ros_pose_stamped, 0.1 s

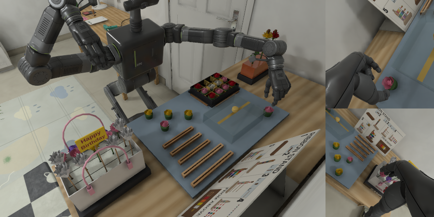R 297 -325 354, 0 0 -100, 99 11 0, 96, tips 15 -12 123, 21 106 124, 4 106 125, -13 107 122, -28 104 102. L 744 242 106, 0 0 -100, -86 51 0, 29, tips 15 -16 124, 15 -78 126, 6 -43 74, -10 -40 66, -21 -39 59. Base. Camera 1020 -546 723, -60 42 -67, 62 78 -6
right_pose: {position: {x: 0.2967, y: -0.3247, z: 0.3540}, orientation: {x: 0.669, y: 0.743, z: 0.000, w: 0.001}}
right_gripper: {position: 0.0960}
right_thumb: {thumb_x: 0.0150, thumb_y: -0.0121, thumb_z: 0.1230}
right_index: {index_x: 0.0211, index_y: 0.1057, index_z: 0.1242}
right_middle: {middle_x: 0.0040, middle_y: 0.1064, middle_z: 0.1253}
right_ring: {ring_x: -0.0125, ring_y: 0.1067, ring_z: 0.1216}
right_little: {little_x: -0.0281, little_y: 0.1044, little_z: 0.1022}
left_pose: {position: {x: 0.7445, y: 0.2421, z: 0.1061}, orientation: {x: 0.493, y: -0.870, z: 0.000, w: 0.003}}
left_gripper: {position: 0.0291}
left_thumb: {thumb_x: 0.0149, thumb_y: -0.0163, thumb_z: 0.1245}
left_index: {index_x: 0.0152, index_y: -0.0775, index_z: 0.1255}
left_middle: {middle_x: 0.0063, middle_y: -0.0433, middle_z: 0.0744}
left_ring: {ring_x: -0.0101, ring_y: -0.0403, ring_z: 0.0659}
left_little: {little_x: -0.0214, little_y: -0.0393, little_z: 0.0593}
base: {forward: 0.0000, left: 0.0000, turn_left: 0.000}

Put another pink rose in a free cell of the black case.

right_pose: {position: {x: 0.2961, y: -0.3248, z: 0.3541}, orientation: {x: 0.669, y: 0.744, z: 0.000, w: 0.001}}
right_thumb: {thumb_x: 0.0149, thumb_y: -0.0120, thumb_z: 0.1231}
right_index: {index_x: 0.0211, index_y: 0.1056, index_z: 0.1243}
right_ring: {ring_x: -0.0126, ring_y: 0.1067, ring_z: 0.1216}
left_pose: {position: {x: 0.7504, y: 0.2445, z: 0.1000}, orientation: {x: 0.497, y: -0.868, z: -0.001, w: -0.001}}
left_gripper: {position: 0.0294}
left_thumb: {thumb_x: 0.0150, thumb_y: -0.0160, thumb_z: 0.1245}
left_index: {index_x: 0.0152, index_y: -0.0777, index_z: 0.1255}
left_middle: {middle_x: 0.0063, middle_y: -0.0433, middle_z: 0.0746}
left_ring: {ring_x: -0.0101, ring_y: -0.0403, ring_z: 0.0656}
left_little: {little_x: -0.0219, little_y: -0.0394, little_z: 0.0586}
base: {forward: 0.0000, left: -0.0002, turn_left: 0.000}
